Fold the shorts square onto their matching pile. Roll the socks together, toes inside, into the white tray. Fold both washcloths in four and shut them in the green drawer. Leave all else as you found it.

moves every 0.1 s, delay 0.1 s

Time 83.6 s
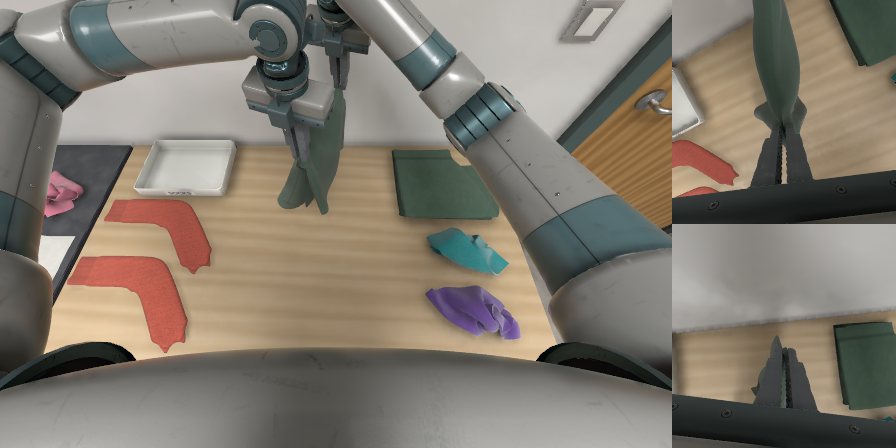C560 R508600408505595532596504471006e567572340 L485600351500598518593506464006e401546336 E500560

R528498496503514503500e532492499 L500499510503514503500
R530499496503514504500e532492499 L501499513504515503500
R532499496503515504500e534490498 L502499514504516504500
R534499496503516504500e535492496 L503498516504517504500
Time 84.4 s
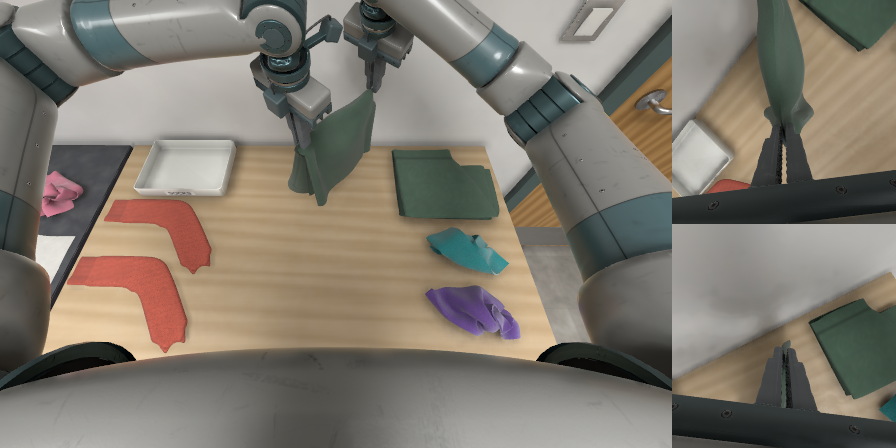C560 R530600405509593536578516440006e592565337 L486600362500597526572518433006e403544337 E500560

R537499492503518505500e537486490 L509499524505519505500
R536499492503518506500e533493489 L510498526505519506500
R535499491504517506500e529502488 L511498526505519506500
R533499491504517506500 L513498527505518506500
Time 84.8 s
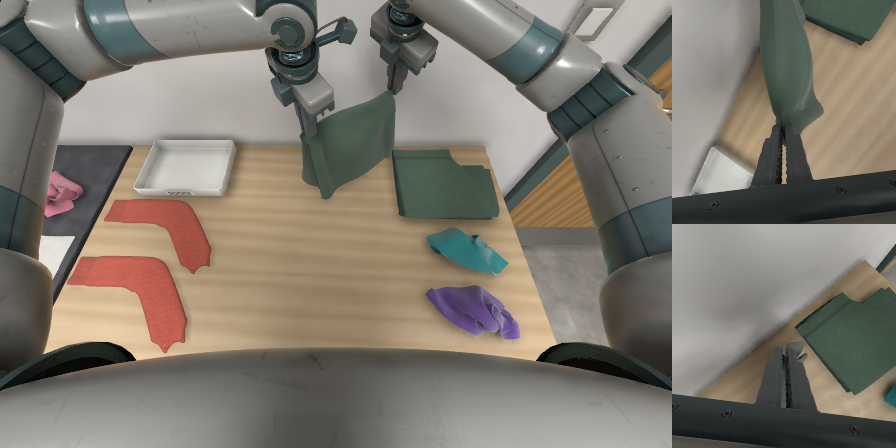C560 R542600403511592538563523426006e604562333 L489600371500595531554526420006e406543338 E500560

R532499491504517505500 L513499527504518506500
R530499491503517505500 L514498527504517506500
R528499491503516505500e521500489 L514498526504516506500
R526499491504515505500e522495489 L515498525504516506500
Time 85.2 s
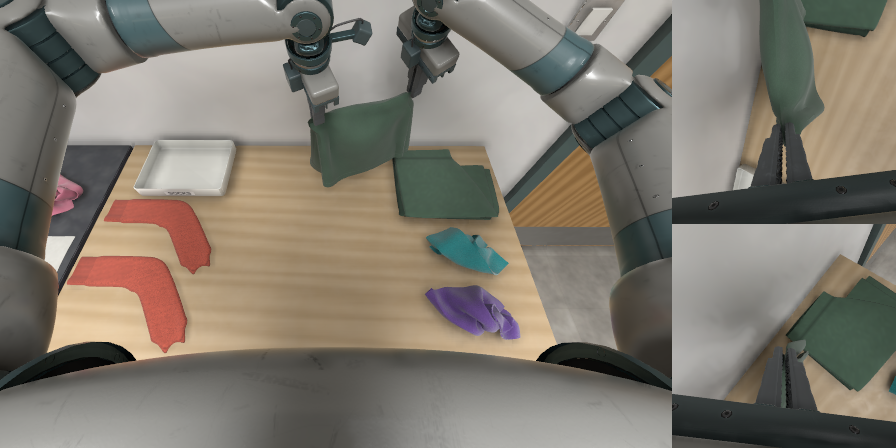C560 R553600400513591540545530416006e612565329 L494600380500594535534533412006e412542340 E500560

R524498491504514505500e522493489 L515498524504515506500e518503506
R521498491503513504500 L515498523504514505500
R519499492503512504500 L514499521504512505500
R516499493503511504500 L512499519504511504500
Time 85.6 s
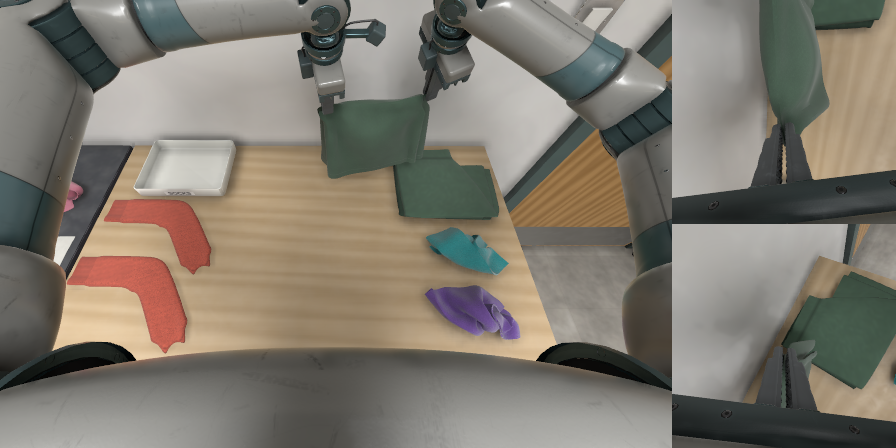C560 R561600398515590541529536411006e619563325 L499600389500592538516538409006e418542341 E500560

R514499493502509503500 L511498516503510504500
R512498494502508503500 L510498513503509503500
R509498495502507502500 L508498511502507503500
R506498496 L506498508502505502500
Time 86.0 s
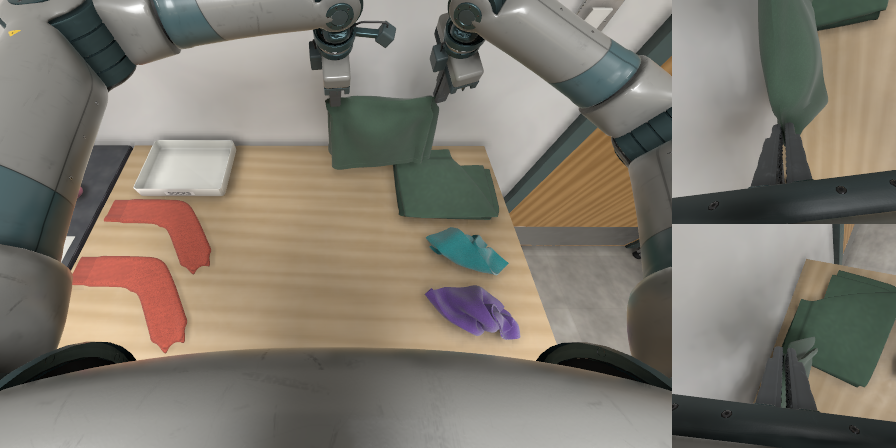C560 R566600396515589542518539410006e623565322 L504600395500591541503541409006e422541342 E500560

R504498497501503501500 L503498505
L501499502501502501500
hold
R499499498
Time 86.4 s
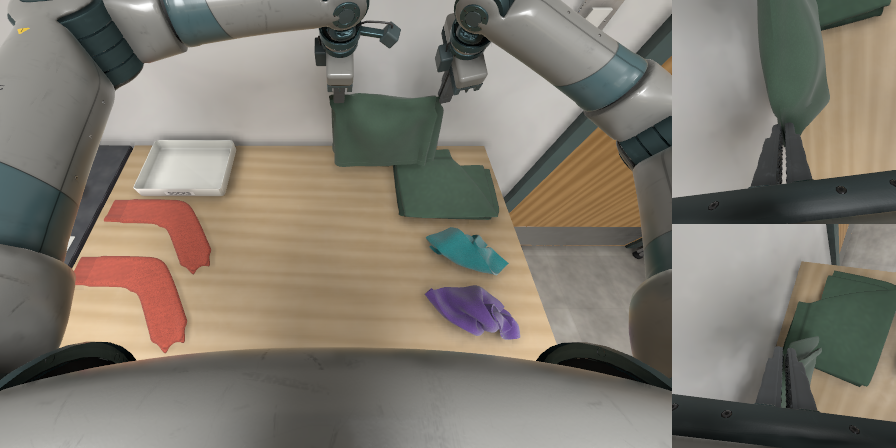C560 R567600396516589543514541410006e624565321 L505600397500591542499542409006e424541343 E500560

hold
hold
hold
hold
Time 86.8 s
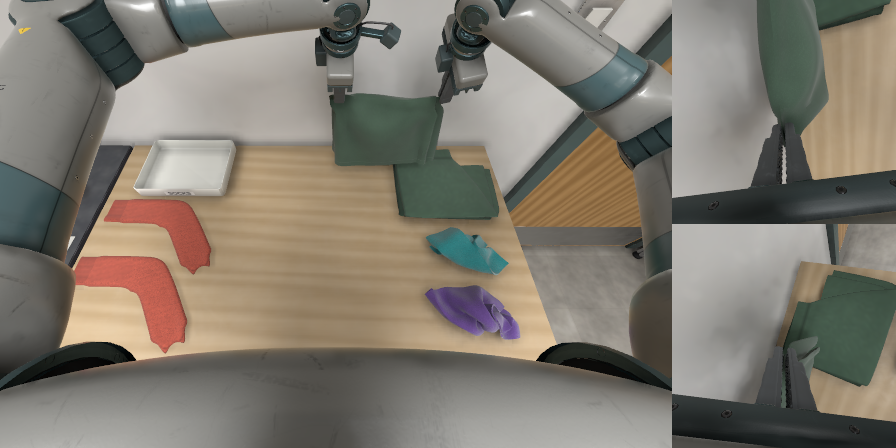C560 R567600396516589542514541410006e624565321 L505600397500591542499542409006e424541343 E500560

R498498498 L497498498
R497498498
hold
hold
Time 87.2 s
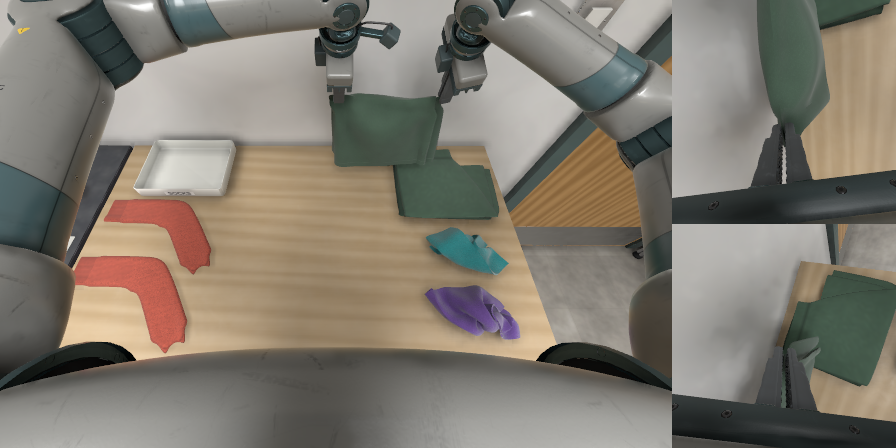C560 R567600395516589542514541410006e623565322 L505600397500591542499542409006e423541342 E500560

R499498499
hold
hold
hold
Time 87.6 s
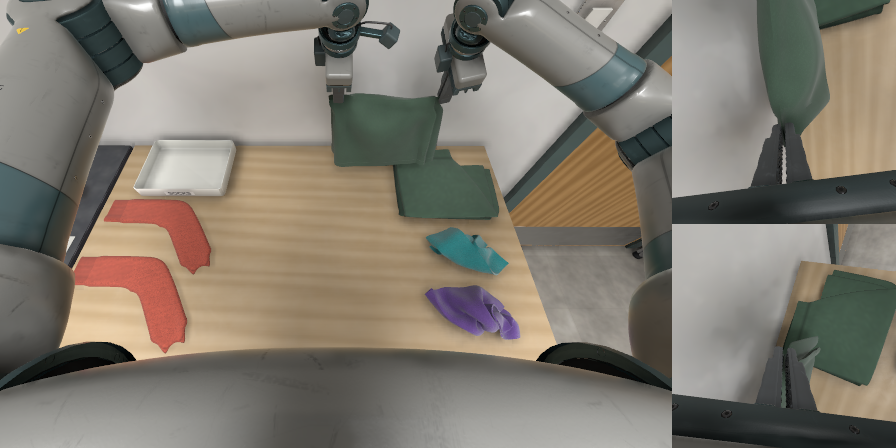C560 R567600395516589542514541410006e623565322 L505600397500591542499542409006e423541342 E500560

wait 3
B500496500
B500485500
B500470500
B500457500
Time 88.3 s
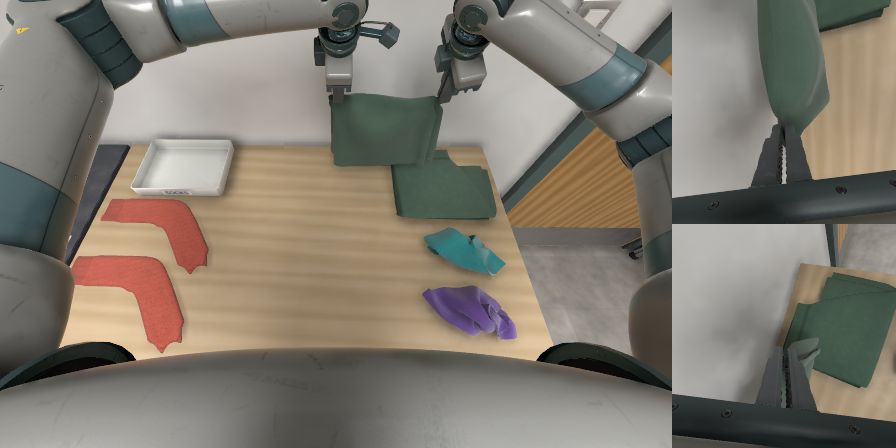C560 R568599395517589542514540410006e626565322 L505600397501591542499542409006e426541342 E500560

B500450500
B500450500
B500456500
L494498499 B500467500
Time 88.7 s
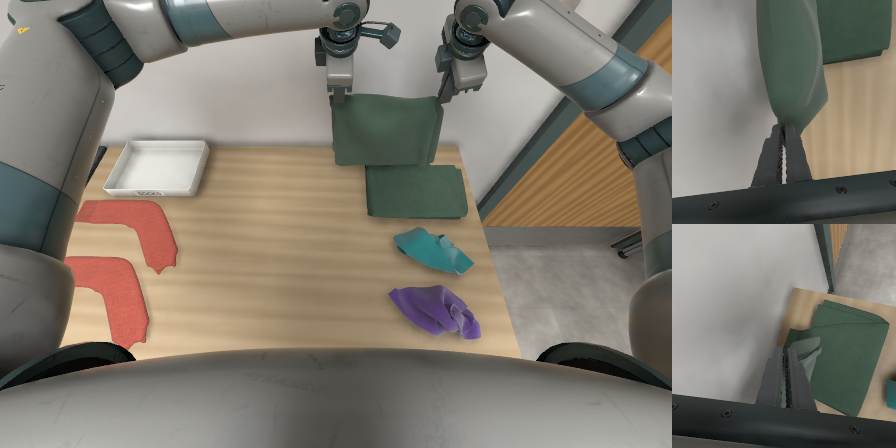C560 R566600396515589542513541410006e619565322 L504600397499591542499542409006e419541342 E500560

B500483500
hold
hold
hold
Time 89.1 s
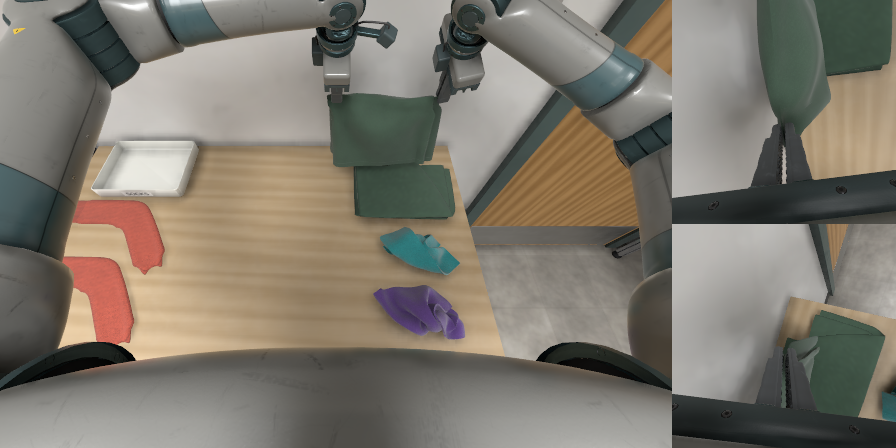C560 R566600396516589543514541410006e623565322 L504600397500591542499542409006e422541342 E500560

hold
hold
hold
hold
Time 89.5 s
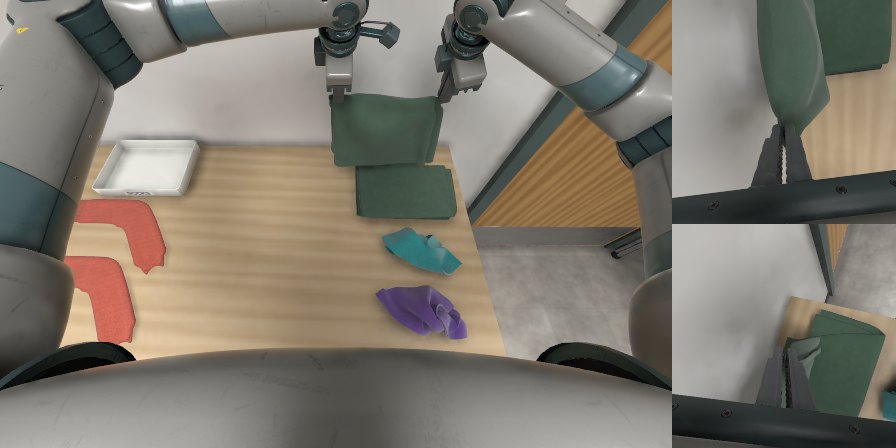C560 R567600396516589542514541410006e623565322 L505600397500591542499542409006e423541342 E500560

hold
hold
hold
hold
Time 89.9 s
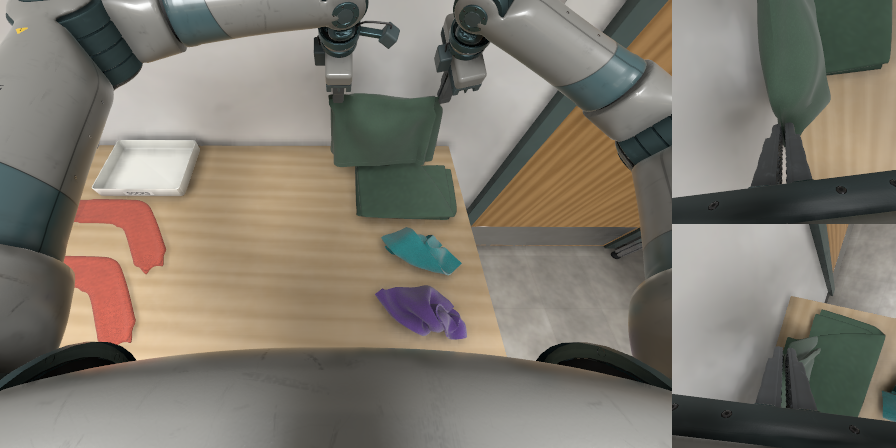C560 R567600395516589542514541410006e624565322 L505600397500591542499542409006e423541342 E500560

hold
hold
hold
hold
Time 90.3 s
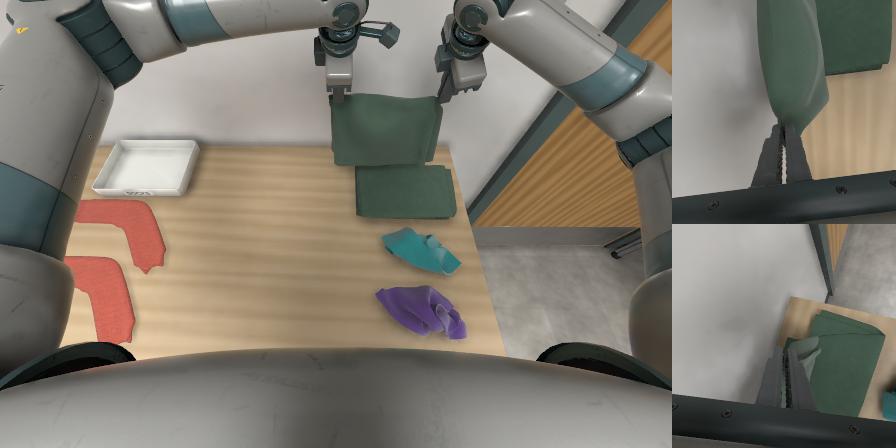C560 R567600395516589542514541410006e623565322 L505600397500591542499542409006e423541342 E500560

hold
hold
hold
hold
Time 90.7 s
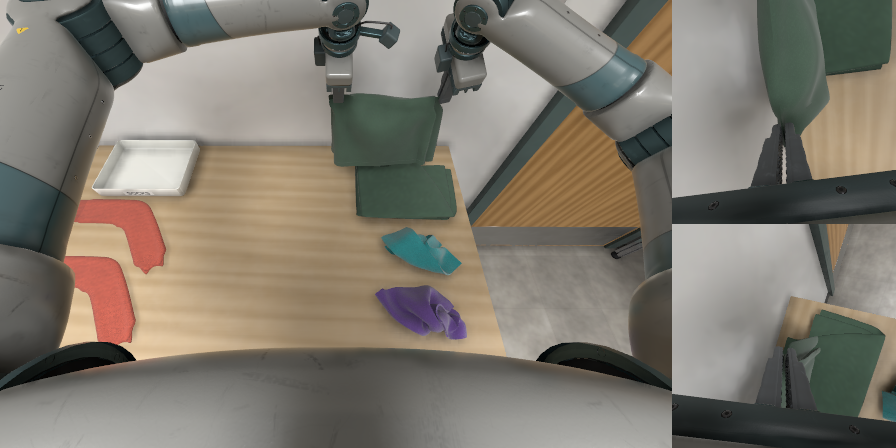C560 R567600395516589542514541410006e623565322 L505600397500591542499542409006e423541342 E500560

hold
hold
hold
hold
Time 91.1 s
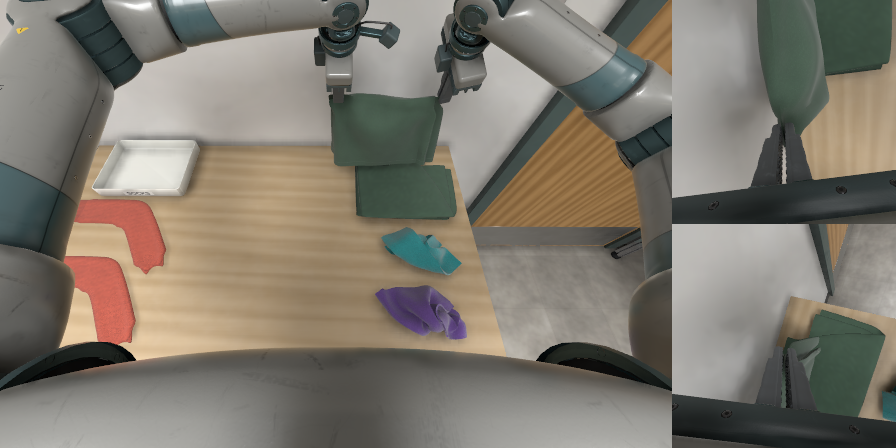C560 R567600395516589542514541410006e623565322 L505600397500591542499542409006e423541342 E500560

hold
hold
hold
hold
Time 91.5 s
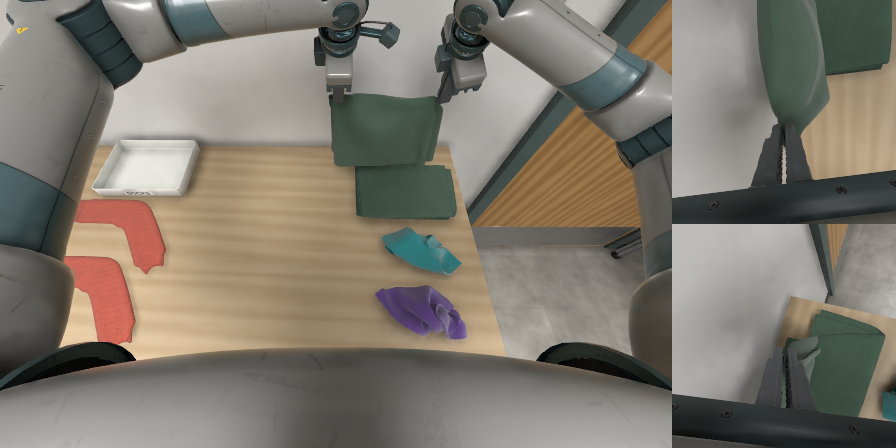C560 R567600395516589542514541410006e623565322 L505600397500591542499542409006e423541342 E500560

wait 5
R500499501 L500498501
R503499503 L503498503501500500500
R506500507501500500500 L507499507
R510500511502500501500 L510499510502500500500
